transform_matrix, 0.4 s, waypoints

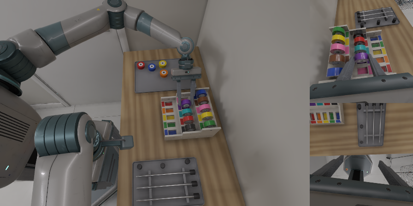R 442 -5 1061, 0 0 -100, 0 -100 0, 128. L 690 309 906, 12 -63 -77, -98 -19 0, 49. Base. Camera 600 -58 1556, -8 47 -88, 99 11 -3
right matrix: 1.000 0.000 -0.002 0.442 0.000 -1.000 -0.002 -0.005 -0.002 0.002 -1.000 1.061; gripper: 0.128
left matrix: 0.146 -0.983 0.116 0.690 -0.754 -0.186 -0.630 0.309 0.640 0.005 -0.768 0.906; gripper: 0.049
base: 0.000 0.000 0.000

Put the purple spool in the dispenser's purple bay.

right matrix: 1.000 0.000 -0.001 0.442 0.000 -1.000 -0.001 -0.005 -0.001 0.001 -1.000 1.061
left matrix: 0.134 -0.984 0.114 0.692 -0.755 -0.176 -0.631 0.309 0.642 -0.001 -0.767 0.897; gripper: 0.044
